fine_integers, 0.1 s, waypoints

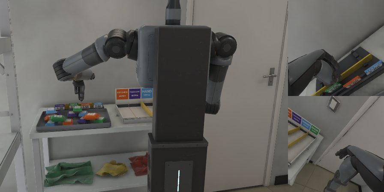R 424 -315 252, 0 0 -100, 100 0 0, 96, tips 17 -13 122, 29 106 123, 6 107 125, -18 107 121. L 642 450 79, -1 0 -100, -99 -14 1, 16, tips 17 -30 124, 25 -63 124, 6 -63 124, -13 -41 66. Base. Camera -1057 233 511, 97 -10 -24, -10 -99 2
42378,-31536,25188,-22213,-22213,3,9600,1685,-1269,12194,2906,10595,12350,560,10699,12461,-1797,10678,12108,64179,45035,7918,23748,-20536,-122,1604,1675,-3039,12376,2496,-6296,12445,560,-6291,12444,-1314,-4051,6633,0,0,0

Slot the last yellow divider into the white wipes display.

42400,-31537,25182,-22208,-22214,2,9600,1682,-1267,12194,2905,10594,12350,560,10697,12462,-1797,10676,12109,64302,45166,6739,23734,-20626,-139,1493,1693,-3013,12333,2533,-6233,12447,560,-6257,12447,-1320,-4050,6643,-30,1,-2
